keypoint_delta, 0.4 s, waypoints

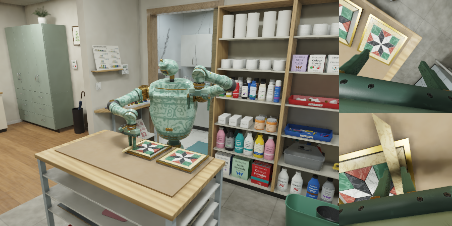R -255 624 1497, 0 100 0, -83 0 56, 23. L 177 337 1397, 0 100 0, 96 0 -28, 110. Base. Camera 1555, 0 26 97, 100 0 0

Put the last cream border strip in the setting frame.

R501490501490499506507499494 L500500499500501502500500501 B500500500
